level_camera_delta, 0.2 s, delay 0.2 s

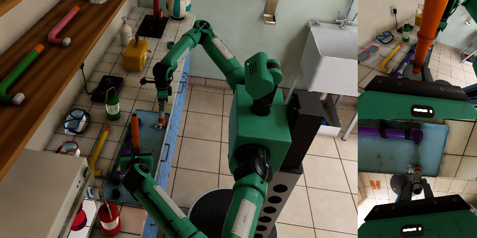R -35 996 1141, -1 100 -1, -11 1 99, 27. L -117 888 753, -11 42 90, 99 1 12, 22. Camera 2022, 3 69 73, 100 -5 0

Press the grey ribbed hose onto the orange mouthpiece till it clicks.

R500510501500500500473 L500500500500500500478
